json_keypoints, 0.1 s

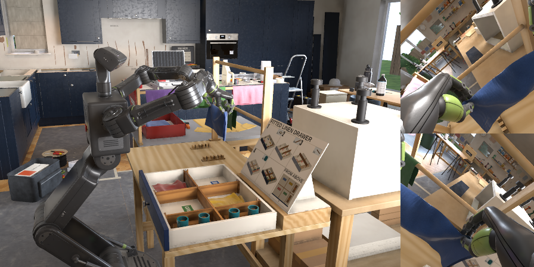R 578 -114 336, 18 0 -98, 98 0 18, 0, tips 15 41 123, 23 54 125, 6 56 125, -10 43 56, -22 42 51. L 591 101 334, 18 -2 -98, -97 14 -18, 0, tips 16 -43 123, 24 -55 125, 6 -54 124, -10 -43 56, -22 -42 51. Base. Camera -169 -1615 717, 36 89 -28, 93 -38 0
{"right": {"points": [556.2, -114.3, 454.4, 567.8, -114.3, 334.5, 587.5, -114.3, 338.1], "thumb": [15.3, 40.8, 123.1], "index": [23.0, 53.7, 124.7], "middle": [6.4, 56.3, 124.5], "ring": [-10.0, 42.8, 56.0], "little": [-21.8, 41.8, 51.2]}, "left": {"points": [570.4, 104.3, 452.5, 581.6, 102.8, 332.6, 601.1, 100.1, 336.2], "thumb": [16.4, -42.7, 122.8], "index": [24.0, -55.3, 124.7], "middle": [6.2, -54.4, 123.9], "ring": [-9.8, -43.4, 56.2], "little": [-22.1, -42.0, 50.8]}, "base": [0.0, 0.0, 0.000]}

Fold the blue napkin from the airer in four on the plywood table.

{"right": {"points": [545.2, -111.2, 449.4, 554.3, -111.1, 329.3, 574.0, -111.1, 332.4], "thumb": [16.5, 53.2, 118.5], "index": [21.6, 46.8, 121.8], "middle": [5.9, 49.4, 121.4], "ring": [-10.1, 42.9, 55.8], "little": [-21.4, 41.3, 51.6]}, "left": {"points": [559.9, 106.9, 447.6, 567.9, 105.9, 327.4, 587.9, 103.1, 330.5], "thumb": [16.8, -54.3, 118.2], "index": [22.5, -48.8, 122.4], "middle": [5.8, -49.9, 121.8], "ring": [-9.9, -43.5, 55.9], "little": [-21.4, -41.9, 50.9]}}
